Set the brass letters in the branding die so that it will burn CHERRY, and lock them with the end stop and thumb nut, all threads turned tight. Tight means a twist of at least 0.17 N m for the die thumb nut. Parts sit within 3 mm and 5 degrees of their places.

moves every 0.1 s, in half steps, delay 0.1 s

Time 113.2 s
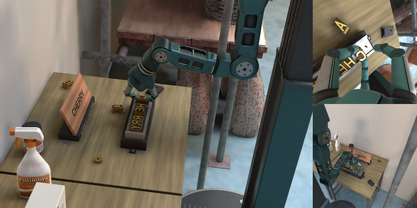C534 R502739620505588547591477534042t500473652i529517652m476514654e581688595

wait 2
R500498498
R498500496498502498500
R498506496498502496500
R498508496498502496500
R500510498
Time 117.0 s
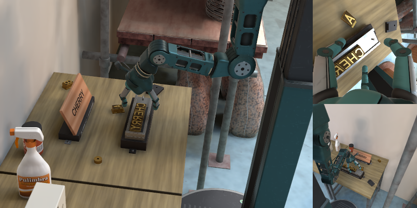C534 R501737611508589546591475533132t500426655i565537655m436537656e578688596

Rt500493498
hold
hold
R503502508496500506500t500506500i498499500m502499500
R507504517489500511500t500514500i493496500m507496500
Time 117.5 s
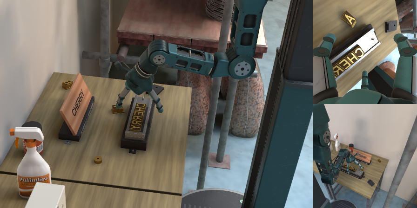C534 R501737611507589545591475533148t500415652i573542653m427542653e579688596

R510504529482502521500t500512500i490494500m510494500
R513504537478502528500t500509499i491495499m509495499
R515506541475502532500t500505499i491495499m509495499
R516508546477502532500t500505500i491495500m509495500
R516508553484506527500t500505500i489494500m510494500
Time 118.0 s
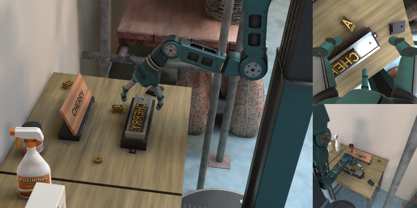C534 R503738620487595528594503534121t500431652i559534652m440534652e591687589

R517510560488510519500t500506500i489494500m511494500
R519512564495512510500t500507500i490494500m510494500
R521514566500512502500t500508500i490494500m510494500
R518512568502514500500t500508500i489494500m510494500
R518512570502514498500t500508500i490494496m510494497
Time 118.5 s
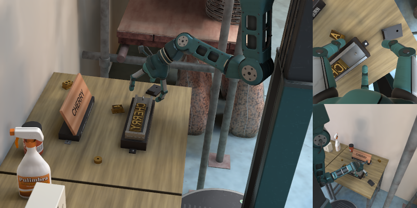C534 R508741636478595523596516524092t500441652i545526652m455526653e586687584

R520514568502514496500t500508500i490494492m510494492
R519512566503516492500t500508500i496497496m504498497
R517510562503516484500t500511497i497498495m504498494
R513510557504516474500t500512493
R510510551505514468500t500503500i496497498m505497498
